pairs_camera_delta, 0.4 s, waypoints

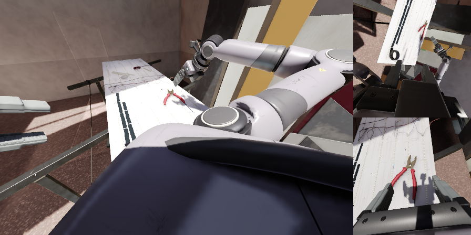R 38 -182 581, -40 27 88, 82 -33 47, 94. L -242 9 204, 49 -3 87, 36 -90 -24, 50. Camera 1312, 0 -80 -60

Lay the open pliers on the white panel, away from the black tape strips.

R: position x=+7 y=-5 z=-15 rotation rx=-0.4 ry=+0.1 rz=-0.1 | L: position x=+0 y=+0 z=+0 rotation rx=+0.0 ry=+0.3 rz=+0.4
